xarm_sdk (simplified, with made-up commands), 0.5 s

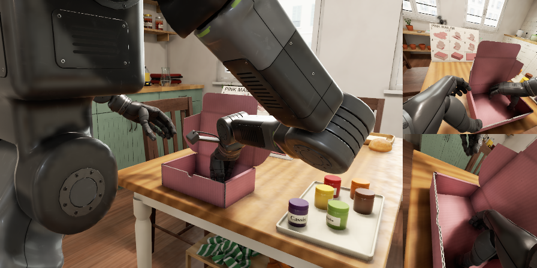R 445 -11 17, 1 1 -100, 70 71 1, 76, tips 16 1 125, 21 92 125, 4 92 126, -12 93 122, -28 94 107. L 406 172 151, 2 -70 -71, -100 -2 0, 70, tips 15 -4 124, 21 -89 125, 4 -90 125, -13 -90 122, -28 -92 108. Base. Camera -218 -454 353, 78 59 -22, 61 -79 1
right.set_servo_cartesian([445.1, -11.0, 17.2, 179.2, -0.3, 135.5])
right.set_gripper_position(675)
right.move_thumb(15.6, 0.9, 124.7)
right.move_index(21.1, 92.1, 125.2)
right.move_middle(4.2, 92.1, 125.5)
right.move_ring(-12.5, 92.9, 122.0)
right.move_little(-28.0, 94.4, 107.3)
left.set_servo_cartesian([406.4, 171.7, 150.9, -179.8, -44.8, -88.9])
left.set_gripper_position(623)
left.move_thumb(15.0, -4.0, 124.3)
left.move_index(20.7, -89.2, 124.9)
left.move_middle(4.3, -89.5, 125.4)
left.move_ring(-12.5, -90.2, 121.9)
left.move_little(-27.6, -91.6, 108.4)
base.move(0.0, 0.0, 0.0)

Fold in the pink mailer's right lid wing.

right.set_servo_cartesian([440.8, -14.9, 44.6, 179.7, -0.3, 135.6])
right.set_gripper_position(626)
right.move_thumb(14.5, 3.8, 124.8)
right.move_index(21.1, 89.1, 125.2)
right.move_middle(3.6, 90.2, 125.3)
right.move_ring(-12.5, 89.9, 122.0)
right.move_little(-27.7, 91.7, 108.1)
left.set_servo_cartesian([408.2, 171.5, 150.0, -179.8, -44.8, -88.9])
left.set_gripper_position(672)
left.move_thumb(15.0, -1.0, 124.3)
left.move_index(20.7, -92.2, 125.9)
left.move_middle(4.3, -92.5, 125.4)
left.move_ring(-12.5, -93.2, 121.9)
left.move_little(-27.6, -94.6, 107.4)
base.move(0.1, -0.2, 0.0)
